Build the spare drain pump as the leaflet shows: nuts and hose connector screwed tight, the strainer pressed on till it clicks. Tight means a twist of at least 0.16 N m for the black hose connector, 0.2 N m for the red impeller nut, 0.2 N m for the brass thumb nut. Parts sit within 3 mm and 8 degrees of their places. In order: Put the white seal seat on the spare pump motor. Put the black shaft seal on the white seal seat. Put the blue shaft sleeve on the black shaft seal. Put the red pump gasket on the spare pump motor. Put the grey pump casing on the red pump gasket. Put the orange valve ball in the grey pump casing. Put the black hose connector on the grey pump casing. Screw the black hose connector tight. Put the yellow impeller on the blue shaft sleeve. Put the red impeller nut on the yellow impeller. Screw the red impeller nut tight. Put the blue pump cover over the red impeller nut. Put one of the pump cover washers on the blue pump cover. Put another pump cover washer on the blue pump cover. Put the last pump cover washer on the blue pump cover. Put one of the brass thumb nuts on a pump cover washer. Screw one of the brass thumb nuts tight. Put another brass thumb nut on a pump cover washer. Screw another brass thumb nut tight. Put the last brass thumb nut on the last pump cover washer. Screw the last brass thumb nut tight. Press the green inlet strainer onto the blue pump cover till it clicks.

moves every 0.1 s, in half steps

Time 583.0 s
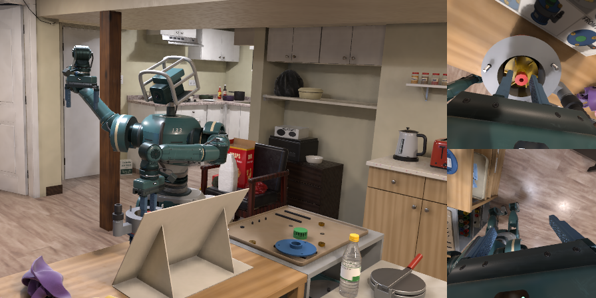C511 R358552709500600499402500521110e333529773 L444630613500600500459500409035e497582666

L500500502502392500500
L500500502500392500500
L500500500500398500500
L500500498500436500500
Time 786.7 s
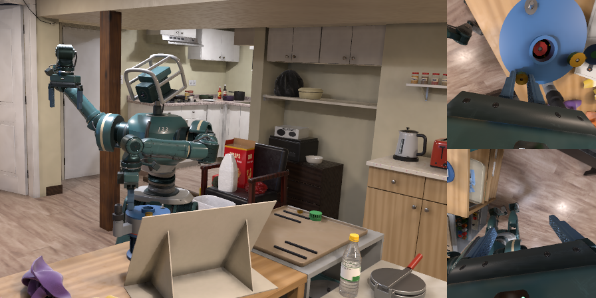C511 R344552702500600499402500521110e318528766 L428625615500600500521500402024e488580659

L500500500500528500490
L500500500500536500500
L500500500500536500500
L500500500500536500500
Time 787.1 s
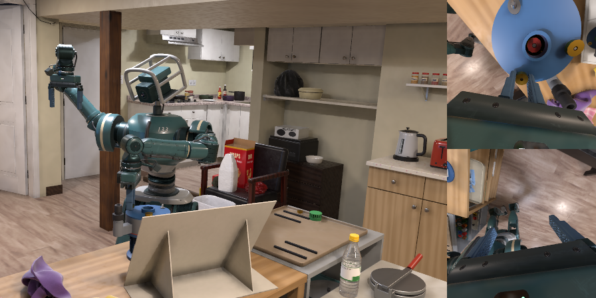C511 R344552702500600499402500521110e318528766 L428625616500600500497500400024e488580659

L500500500498536500500
L500500500498536500500
L500500500500536500500
L500500500500536500500
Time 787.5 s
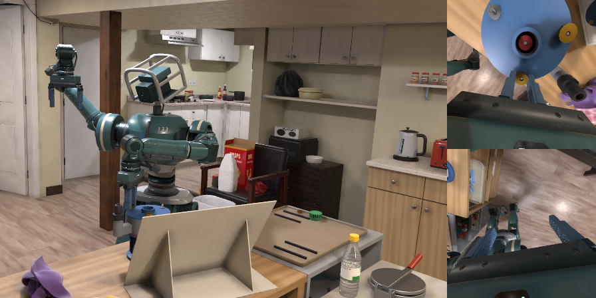C511 R344552702500600499402500521110e318528766 L428625616500600500471500404024e488580659

L500500500498536500500
L500500500498536500500
L500500500500536500500
L500500500500536500500
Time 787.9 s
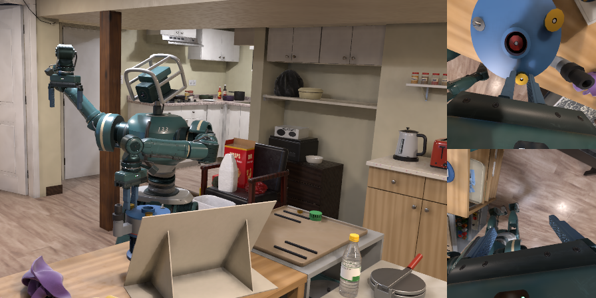C511 R344552702500600499402500521110e318528766 L428625616500600500446501416024e488580659

L500500500498536500500
L500500498498536500500
L500500498500534500500
L500500498500534500500
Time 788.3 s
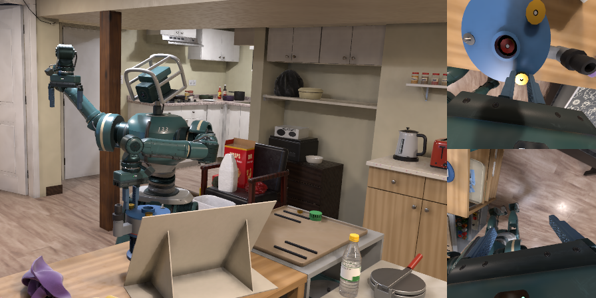C511 R344552702500600499402500521110e318528766 L428625616500600500426501433024e488580659

L500500498498536500500
L500500498498536501500
L500500498500536502500
L500500498500536500500
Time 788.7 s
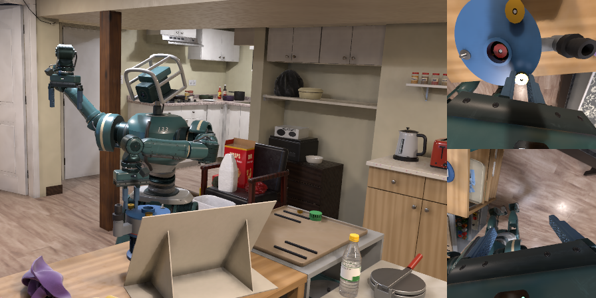C511 R344552702500600499402500521110e318528766 L428625616500600500411500455024e488580659

L500500498498536500500
L500500498498536500500
L500500498500540500500
L499500498500564500500
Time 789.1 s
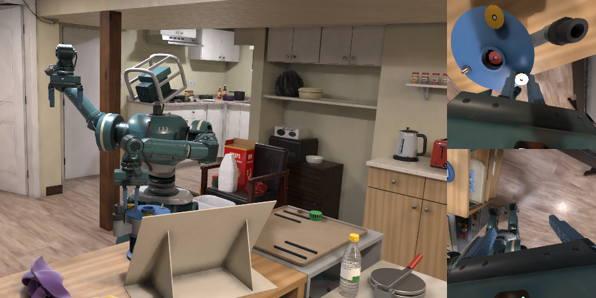C511 R344552702500600499402500521110e318528766 L428625616500600500402500482024e488580659

L499500498498592501500
L499500498498606501500
L499500498498608500500
L499500498498608500500
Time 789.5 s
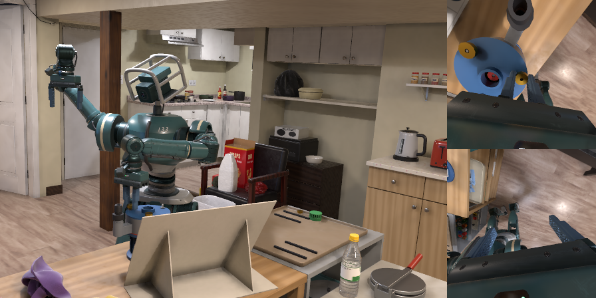C511 R344552702500600499402500521110e318528766 L428625616500600500415500552024e488580659

L498500500498610501500
L498500500498610501500
L498500500498610500500
L498500500498608500500
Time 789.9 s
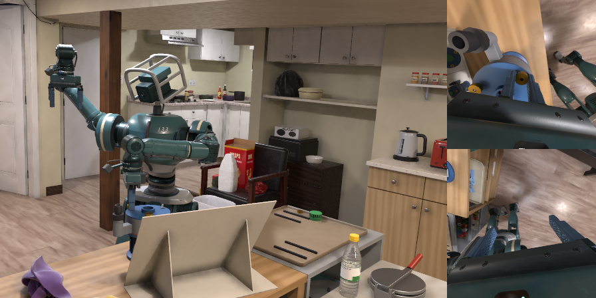C511 R344552702500600499402500521110e318528766 L429625616500600500479500598024e488580659

L498500500498608500500
L498500500498610500500
L498500501498610500500
L498500501498610500500
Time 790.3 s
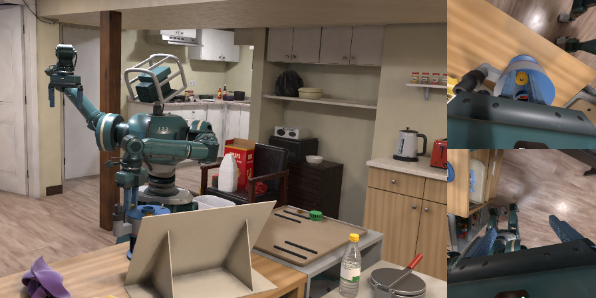C511 R344552702500600499402500521110e318528766 L429625615500600500556500583024e488580659

L498500501500610500500
L498500501500608500500
L498500501500608502500
L498500501500610500500
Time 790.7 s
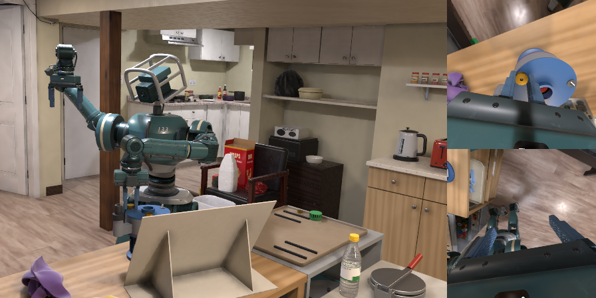C511 R344552702500600499402500521110e318528766 L428625615500600500599500517024e488580659

L500500502500610500500
L500500502498608501500
L500500502498602500500
L500500502500564500500
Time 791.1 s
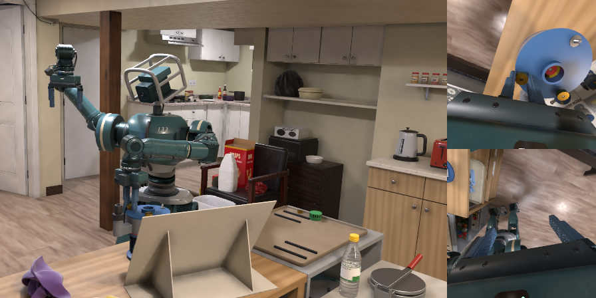C511 R344552702500600499402500521110e318528766 L428625615500600500581500442024e488580659

L500500502500524500500
hold
hold
L500500502500454500515
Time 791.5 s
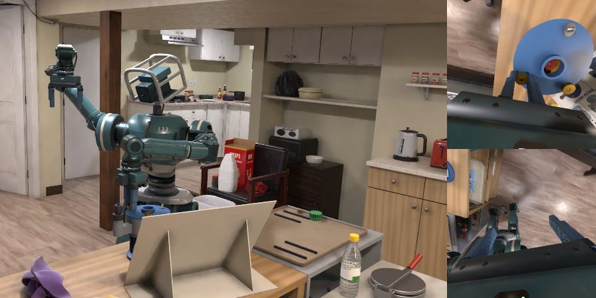C511 R344552702500600499402500521110e318528766 L428625615500600500574500433024e488580659

L500500502502410500511
L500500500502392500500
L502500499502390500500
L500500500500390500500
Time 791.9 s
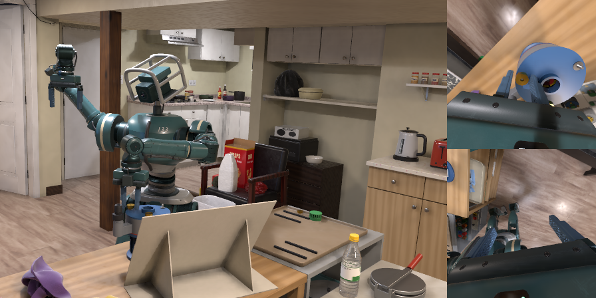C511 R344552702500600499402500521110e318528766 L428625615500600500600500499035e488580659

L500500500500390500500
L500500500500390500500
L500500500502390500500
L500500500502392500500
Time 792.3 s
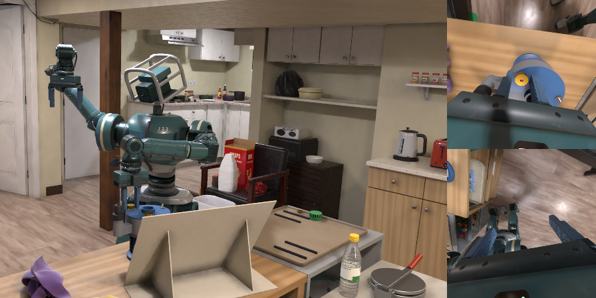C511 R344552702500600499402500521110e318528766 L428625616500600500569500572035e488580659

L500500500500392500500
L500500500500392500500
L500500500500396500500
L500500500500420500500
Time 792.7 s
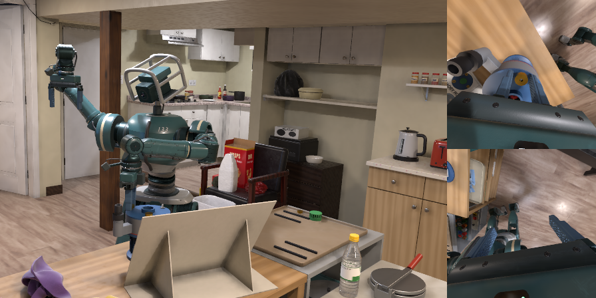C511 R344552702500600499402500521110e318528766 L428625615500600500497500600035e488580659

L500500500500448500500
L500500500500462502500
L500500500500464502500
L500500500500464500500
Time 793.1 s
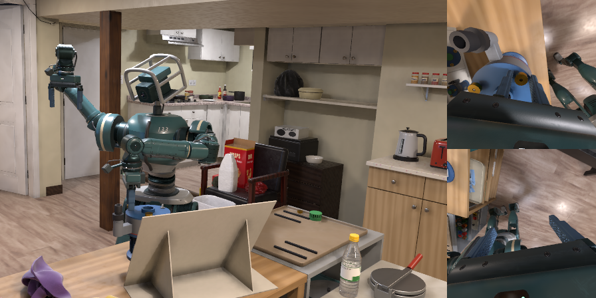C511 R344552702500600499402500521110e318528766 L428625616500600499464500593035e488581659

L500500500502464500500
L500498500502464500500
L502500500500466500500
L500500500500466500500
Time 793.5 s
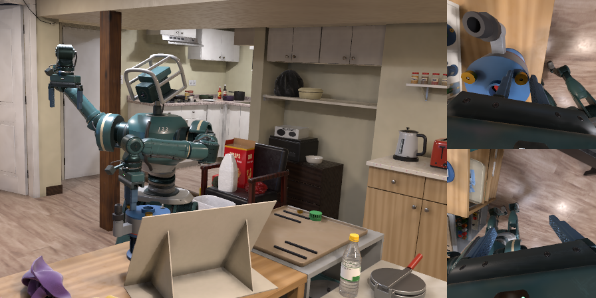C511 R344552702500600499402500521110e318528766 L428625616500600500440500580035e488580659

L500500500500464500500
L500500500500464500500
L500500500500464500500
L500500500500464500500
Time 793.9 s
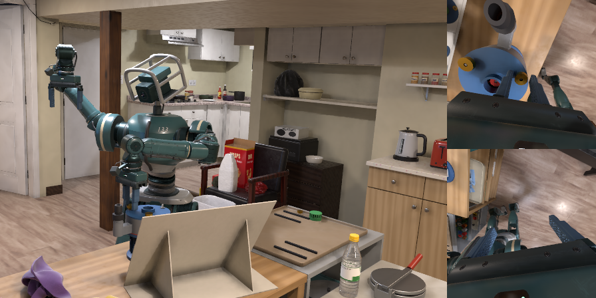C511 R344552702500600499402500521110e318528766 L428625616500600500421500561035e488581659

L500500500500466500500
L500500500500466500500
L500500500502464500500
L500500500502464500500
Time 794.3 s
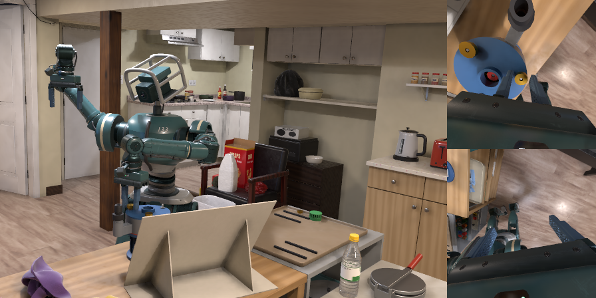C511 R344552702500600499402500521110e318528766 L428625616500600500408500538035e488581659

L500500500500464500500
L500500500500464500500
L500500500500464500500e500492500
L500500500500464500500
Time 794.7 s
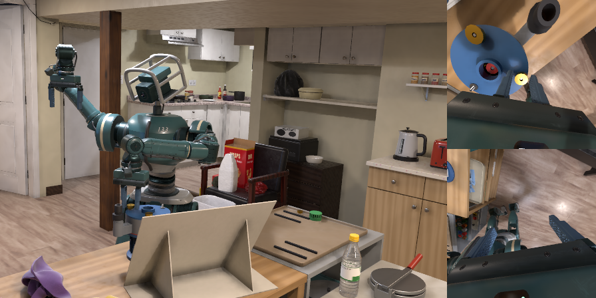C511 R344552702500600499402500521110e318528766 L428625616500600500401500512035e488580659

L500498500500466500500
L500498500500466500500
L500498500500460500500
L500500500500434500500
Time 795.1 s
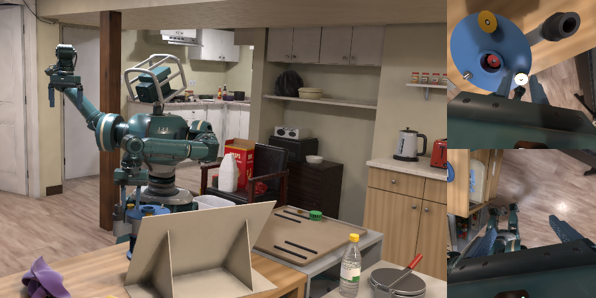C511 R344552702500600499402500521110e318528766 L428625616500600500401500485035e488580659

L500500500502406500500
L500500500502394500500
L500500500502392500500
L500500500500390500500
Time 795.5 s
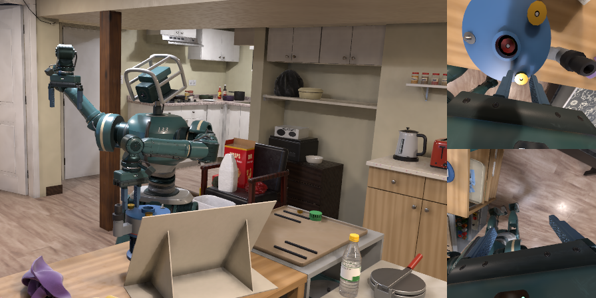C511 R344552702500600499402500521110e318528766 L428625615500600500437500422035e488580659

L500500500500390500500
L500498500502392500500
L500498500502400500500
L500500500500436500500
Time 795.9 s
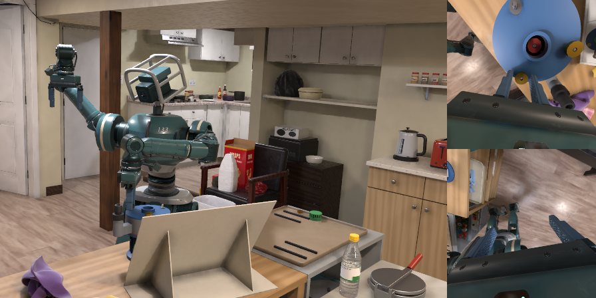C511 R344552702500600499402500521110e318528766 L428625615500600500511500401035e488580659

L500500500500476500500
hold
L500500500500500500481
hold
hold
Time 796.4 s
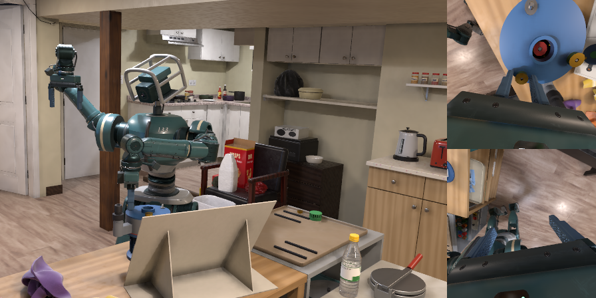C511 R344552702500600499402500521110e318528766 L428625615500600500522500402035e488580659

hold
hold
hold
L500500500500508500500
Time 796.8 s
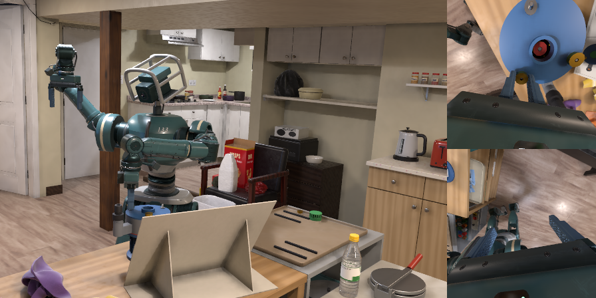C511 R344552702500600499402500521110e318528766 L428625615500600500522500402024e488580659

L500500500500546500500
L500500500500586500500
L500500500500604500500
L500500500498608500500
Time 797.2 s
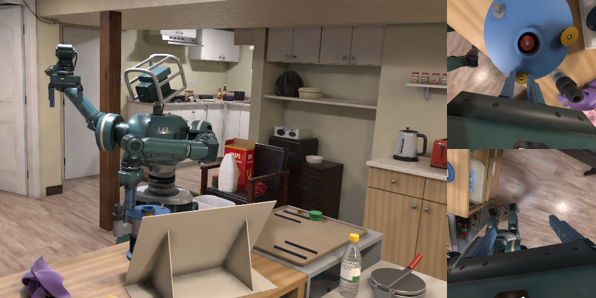C511 R344552702500600499402500521110e318528766 L428625616500600500470500405024e488580659

L500500500498610500500
L500500500498604500500
L500500500498578500500
L500500500498552500500
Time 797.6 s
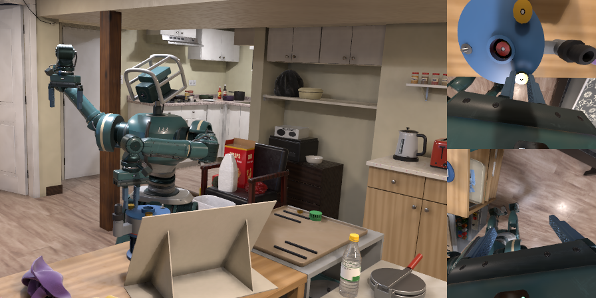C511 R344552702500600499402500521110e318528766 L428625616500600500415500448024e488580659

L500500500500540500500
L500500500500536500500
L500500500500536500500
L500500500500536500500
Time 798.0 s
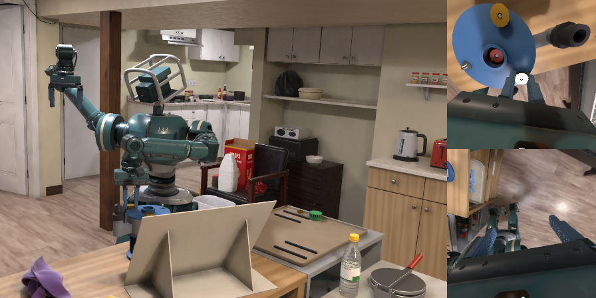C511 R344552702500600499402500521110e318528766 L428625616500600500403500474024e488580659

L498500500500534500500
L498500500500534500500
L498500500500536500500
L498500500500536500500
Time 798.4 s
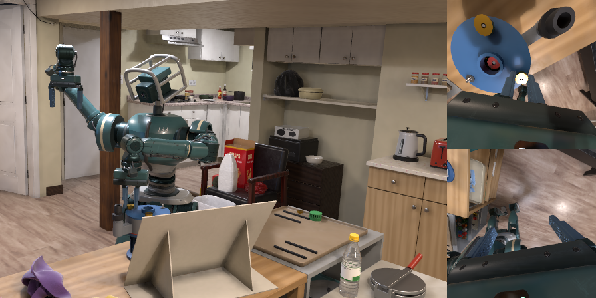C511 R344552702500600499402500521110e318528766 L428625616500600500400500501024e488580659

L498500500500536500500
L498500500498540500500
L498500500498566500500
L498500500500592500500
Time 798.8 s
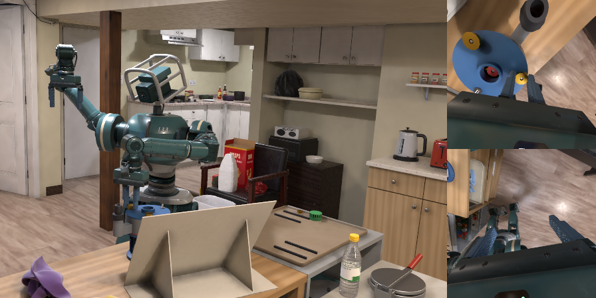C511 R344552702500600499402500521110e318528766 L428625616500600500407500536024e488580659

L498500500500606500500
L498500500498604501500
L498500500498580501500
L498500500500552500500
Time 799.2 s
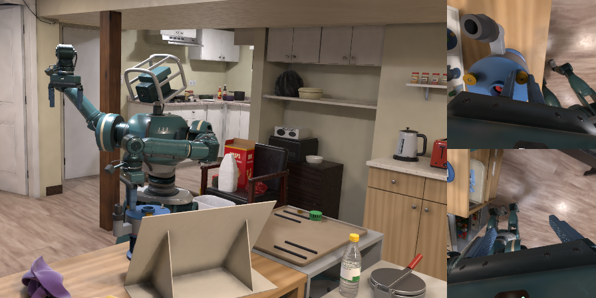C511 R344552702500600499402500521110e318528766 L428625616500600500452500588024e489580659

L498500500500538500500
L498500500500536500500
L498500500500536500500
L498500500500542500500
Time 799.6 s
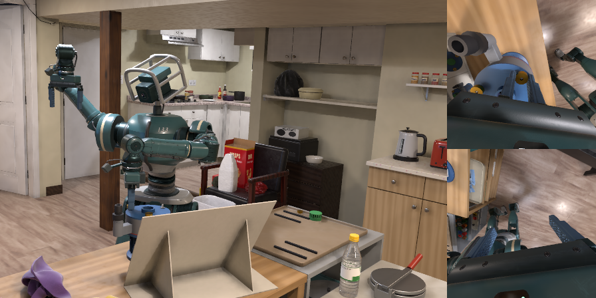C511 R344552702500600499402500521110e318528766 L428625616500600500478500598024e488580659

L498500500498566500500
L498500500498592500500
L498500500500606500500
L498500501500608502500
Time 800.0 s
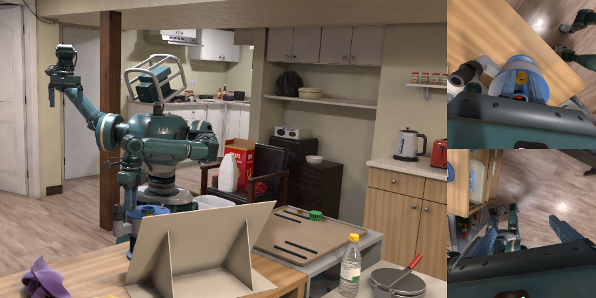C511 R344552702500600499402500521110e318528766 L428625615500600500538500592024e488580659

L498500501500610502500
L498500501498610500500
L498500501498610500500
L498500501500608500500
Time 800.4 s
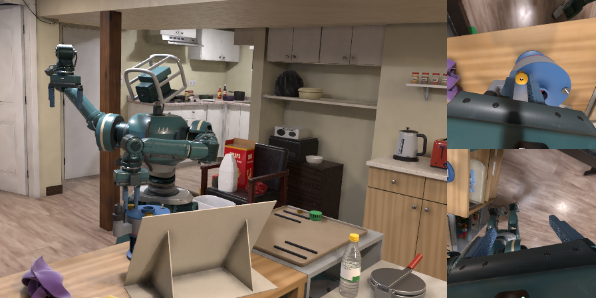C511 R344552702500600499402500521110e318528766 L428625615500600500593500536024e488580659

L498502501500610500500
L500502502500610500500
L500502502500608500500
L500502502500602500500
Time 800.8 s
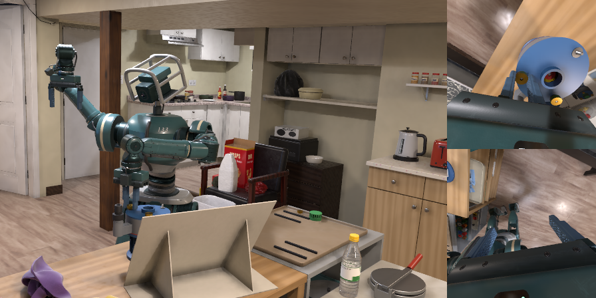C511 R344552702500600499402500521110e318528766 L428625615500600500591500458024e488580659

L500502502500564500500
L500500502500524500500
hold
hold
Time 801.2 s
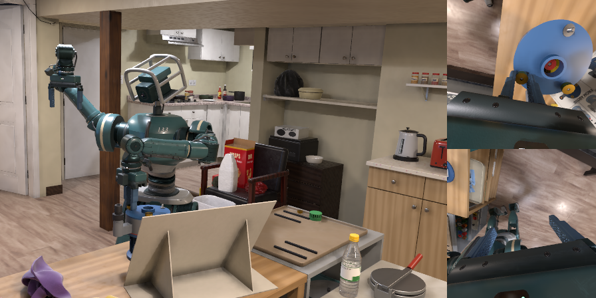C511 R344552702500600499402500521110e318528766 L428625615500600500575500433024e488580659

L500500502500454500515
L500500502500410500511
L500500500500392500500
L500500498500390500500
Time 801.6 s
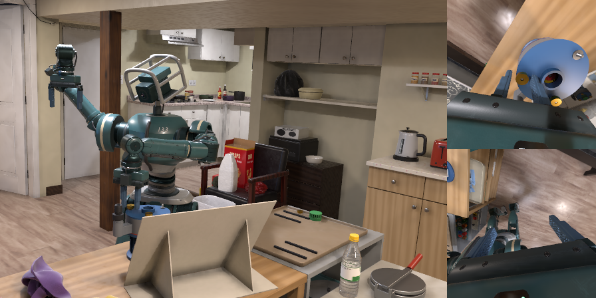C511 R344552702500600499402500521110e318528766 L428625616500600500598500479039e488580659

L500500498502390500500
L500500500502392500500
L500500500500390500500
L500500500500390500500
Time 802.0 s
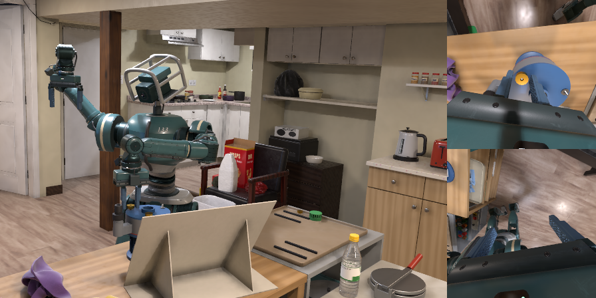C511 R344552702500600499402500521110e318528766 L428625615500600500582500557035e488580659

L500500500500390500500
L502500500502392500500
L500500500502392500500
L500500500500396500500
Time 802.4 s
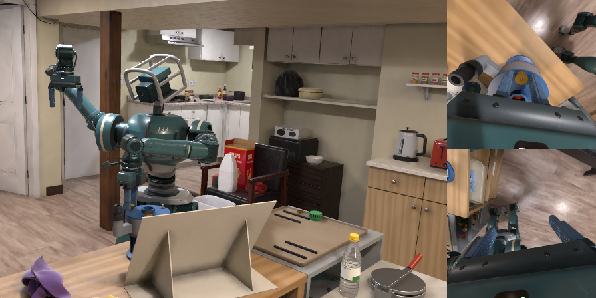C511 R344552702500600499402500521110e318528766 L428625615500600501516499599035e488580659

L500500500500420500500
L500500500500448500500
L500500500500462500500
L500500500500464500500
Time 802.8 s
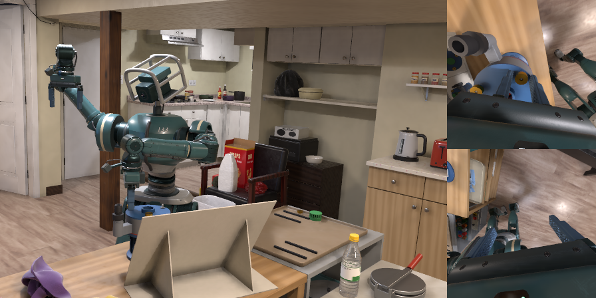C511 R344552702500600499402500521110e318528766 L428625615500600500470500595035e488580659

L500500500500464500500
L500500500500464500500
L500500500500464500500
L500500500500464500500
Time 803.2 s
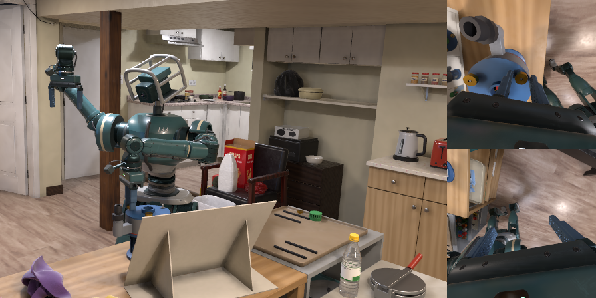C511 R344552702500600499402500521110e318528766 L428625615500600500446500584035e488580659

L500500500500466500500
L500500500500466500500
L500500500500464500500
L500500500500464500500
